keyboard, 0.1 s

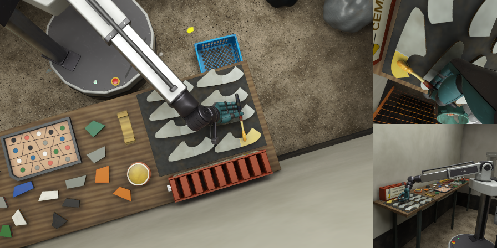R 190 1294 153, 94 29 19, -31 95 9, 6, tips 15 36 122, 21 58 122, 4 56 123, -13 54 120, -28 55 107. Base. Camera 2144, 0 100 9, 100 0 0

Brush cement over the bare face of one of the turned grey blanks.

> a7 r10 s6 x6
